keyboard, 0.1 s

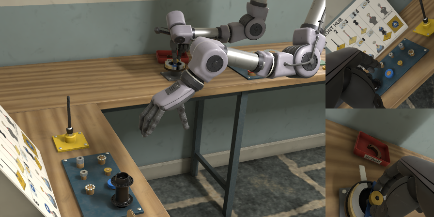R 88 660 1917, 1 100 0, 25 -1 97, 25, tips 12 26 125, 22 66 126, 5 66 125, -12 43 55, -28 40 51. L 32 564 1078, 0 100 0, 98 0 22, 96, tips 15 12 123, 26 -105 124, 5 -106 125, -16 -106 122, -40 -102 103. Base. Camera 1524, 2 43 90, 100 -5 0

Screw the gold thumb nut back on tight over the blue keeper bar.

R> r3 z12 thumb 1 -3 -1 index 1 3 -1 middle 0 4 0 ring 0 -2 4 little 0 -1 4
